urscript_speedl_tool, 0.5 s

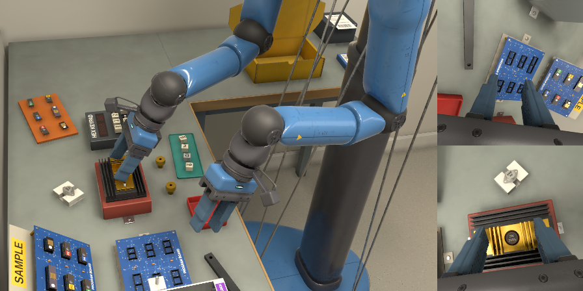R -166 803 921, -48 87 -14, -29 0 96, 66. L 34 745 698, -38 90 -23, -78 -45 -45, 36. Base. Camera 895, 5 62 78, 100 -8 0

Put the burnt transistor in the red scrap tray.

speedl(in_tool([0.000, 0.001, 0.000, 0.00, 0.00, 0.00]), a=5) # right
rq_move(140) # right
speedl(in_tool([0.000, 0.000, 0.000, 0.00, 0.00, 0.00]), a=5) # left
rq_move(157) # left
set_base([0.000, 0.000, 0.000])
